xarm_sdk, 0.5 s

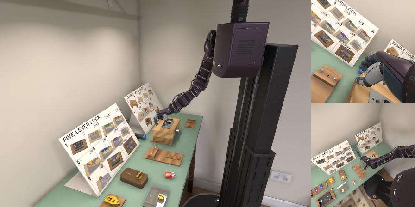R 380 -111 157, 22 8 -97, 90 -39 17, 24, tips 13 21 105, 20 57 105, 5 59 105, -8 34 55, -18 33 50. Base. Camera 433 805 652, -3 -93 -37, -100 4 -2
arm.set_servo_cartesian([380.1, -110.7, 156.8, 170.0, -8.9, 68.3])
arm.set_gripper_position(252)
arm.move_thumb(12.7, 21.4, 104.6)
arm.move_index(19.9, 57.1, 105.3)
arm.move_middle(4.9, 58.7, 105.3)
arm.move_ring(-8.5, 34.1, 55.1)
arm.move_little(-18.3, 32.9, 49.6)
base.move(0.0, 0.0, 0.0)

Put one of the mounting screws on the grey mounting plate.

arm.set_servo_cartesian([421.4, -28.8, 111.2, 176.1, -4.5, 67.4])
arm.set_gripper_position(202)
arm.move_thumb(12.7, 22.3, 104.2)
arm.move_index(19.9, 56.4, 104.8)
arm.move_middle(5.1, 56.7, 104.9)
arm.move_ring(-8.5, 33.8, 54.8)
arm.move_little(-17.6, 32.6, 49.0)
base.move(-0.2, 0.1, 0.0)
